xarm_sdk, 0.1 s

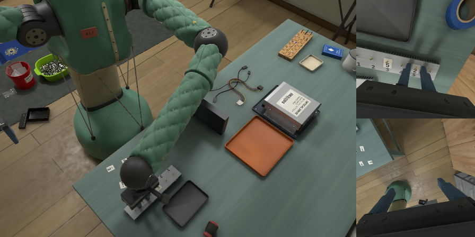R 592 -503 248, 0 0 -100, 0 -100 0, 110. L 861 -210 26, 0 0 -100, 21 -98 0, 25. Camera 1177 -319 919, -47 35 -81, 57 82 3
right.set_servo_cartesian([592.0, -502.6, 248.3, -179.9, 0.1, 0.0])
right.set_gripper_position(850)
left.set_servo_cartesian([860.7, -210.1, 25.9, 179.9, -0.1, 12.2])
left.set_gripper_position(195)

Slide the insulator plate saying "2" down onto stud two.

right.set_servo_cartesian([592.5, -502.8, 248.0, -179.9, 0.1, 0.1])
left.set_servo_cartesian([860.4, -210.2, 24.7, 179.9, 0.0, 12.1])
